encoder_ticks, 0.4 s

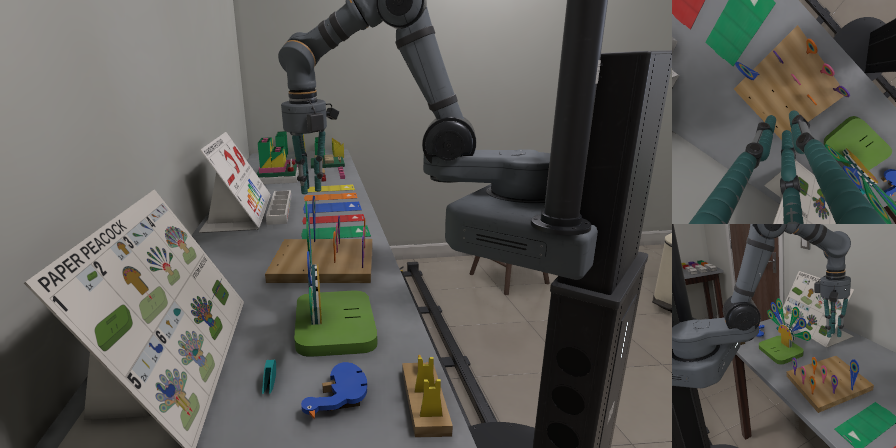R joints -22 -5 13 107 -25 69 -118, 505 186 212, 5 -7 -100, -78 -62 0, 25. Torso joints 724. Base. Camera -268 940 476, 64 -70 -32, -75 -66 -4
1797,1989,2200,3262,1768,2838,711,25,724,0,0,2048

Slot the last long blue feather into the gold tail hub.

1919,2017,2316,3143,1817,2848,553,25,724,0,0,2048
